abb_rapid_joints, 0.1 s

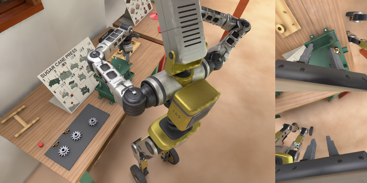R joints 132 77 -112 123 -73 100 20, 331 -320 308, 0 0 -100, 43 -90 0, 30. L joints 87 7 -86 72 -94 94 -36, 489 -10 198, 0 1 -100, -98 18 1, 46. Torso joints 451. Base. Camera -267 455 975, 49 -38 -79, -56 -83 5
T_ROB_R: MoveAbsJ [131.7,76.9,-112.4,122.7,-72.7,100.5,19.8], vmax, fine, tool0;
T_ROB_R: g_MoveTo 29.8;
T_ROB_L: MoveAbsJ [87.2,7.0,-85.5,71.5,-93.9,93.5,-36.4], vmax, fine, tool0;
T_ROB_L: g_MoveTo 45.9;
Set_torso [450.5];
Set_base [0.0,0.0,0.0];

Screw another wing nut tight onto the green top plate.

T_ROB_L: MoveAbsJ [87.2,4.2,-85.6,71.5,-94.1,93.2,-33.5], vmax, fine, tool0;
T_ROB_L: g_MoveTo 45.7;
Set_base [0.1,0.0,0.0];
